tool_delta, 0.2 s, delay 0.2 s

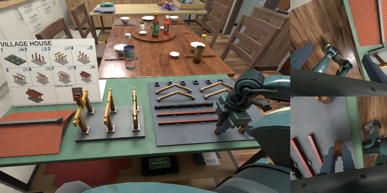R 290 445 306, 0 100 0, 7 0 -100, 15. L -447 220 124, -1 100 0, 48 0 88, 110. Base. Head -26 43. Camera 498, 0 68 73, 100 0 0

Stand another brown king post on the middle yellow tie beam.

R500500484500500500485 L500500500 B500500500
